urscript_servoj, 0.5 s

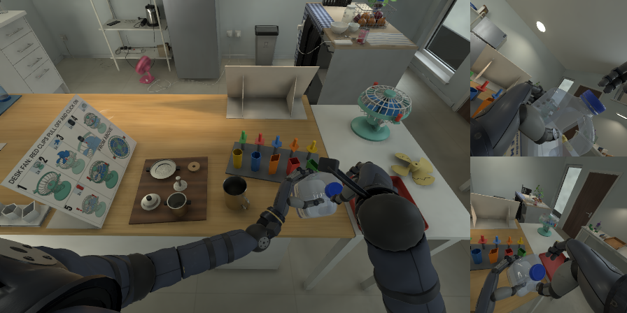R joints 21 12 -35 133 -12 -101 60, 494 -89 1187, 33 23 -92, 89 -39 23, 58, tips 15 10 124, 23 83 125, 6 84 125, -10 40 66, -21 39 60. L joints 15 12 -51 77 59 36 29, 561 -44 1075, 55 -83 2, -75 -50 -43, 61, tips 9 -7 124, 19 -83 125, 4 -84 125, -13 -84 121, -28 -84 109. Torso joints 911. Base. Head 22 48. Camera 126 29 1620, 62 25 -74, 38 -93 0
servoj([0.3732, 0.2069, -0.6108, 2.3147, -0.2096, -1.7656, 1.0499]) # right
rq_move(101) # right
set_thumb([0.015, 0.010, 0.124]) # right
set_index([0.023, 0.083, 0.125]) # right
set_middle([0.006, 0.084, 0.125]) # right
set_ring([-0.010, 0.040, 0.066]) # right
set_little([-0.021, 0.039, 0.060]) # right
servoj([0.2578, 0.2089, -0.8967, 1.3418, 1.0383, 0.6339, 0.5041]) # left
rq_move(92) # left
set_thumb([0.009, -0.007, 0.124]) # left
set_index([0.019, -0.083, 0.125]) # left
set_middle([0.004, -0.084, 0.125]) # left
set_ring([-0.013, -0.084, 0.121]) # left
set_little([-0.028, -0.084, 0.109]) # left
set_torso([0.911])
set_base([0.000, 0.000, 0.0000])
set_head([0.3845, 0.8367])

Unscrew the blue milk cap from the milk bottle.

servoj([0.3397, 0.2186, -0.6937, 2.2205, -0.3203, -1.6783, 1.1604]) # right
set_ring([-0.010, 0.040, 0.067]) # right
servoj([0.2569, 0.2122, -0.8975, 1.3479, 1.0353, 0.6391, 0.5067]) # left
rq_move(132) # left
set_thumb([0.017, -0.057, 0.111]) # left
set_index([0.020, -0.058, 0.120]) # left
set_middle([0.005, -0.069, 0.121]) # left
set_ring([-0.012, -0.079, 0.120]) # left
set_little([-0.028, -0.081, 0.109]) # left
set_base([0.000, 0.000, -0.0005])
